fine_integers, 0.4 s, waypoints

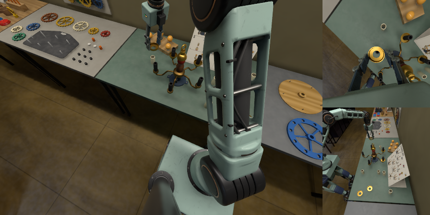R 488 439 268, 6 15 -99, 89 -45 -1, 56. Base. Camera -23 162 683, 40 18 -90, 42 -91 0
48753,43911,26808,-25941,-15890,-1984,5637,0,0,0

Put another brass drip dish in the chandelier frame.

48929,44424,19661,-25805,-16082,-2159,5063,0,0,0
